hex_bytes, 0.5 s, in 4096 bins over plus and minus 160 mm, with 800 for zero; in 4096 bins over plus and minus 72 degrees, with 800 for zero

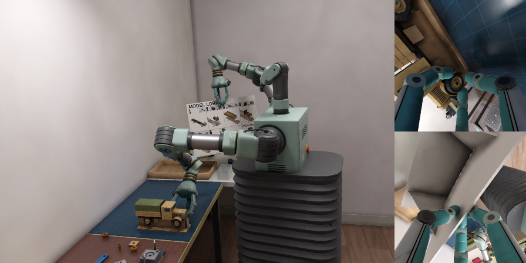R 117 310 1994, 8 97 -25, 28 -26 -93, 0, tips 0 -8 146, 5 5 146, -5 5 146. L -110 666 1341, -21 66 -72, 19 75 63, 26, tips 0 17 143, 23 -8 146, -21 -6 145. Base. Camera 704, -2 23 97, 100 8 0

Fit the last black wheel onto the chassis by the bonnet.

8027FC801800800800CF4800800800800800800800800800805804800800800800AD380086C80F88179281677B79B81C800800800
